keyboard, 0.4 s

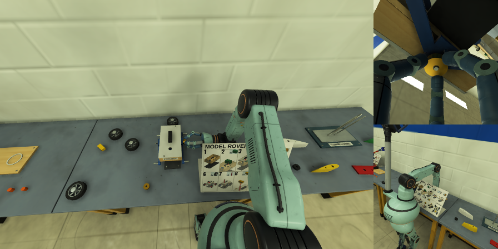R 0 639 383, -100 0 -7, 7 20 -98, 25, tips 0 -20 146, 19 7 146, -17 12 146. Base. Camera 767, 0 78 62, 100 0 0

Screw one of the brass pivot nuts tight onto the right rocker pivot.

> d2 z8 thumb 0 -21 7 index 30 3 12 middle -17 23 12
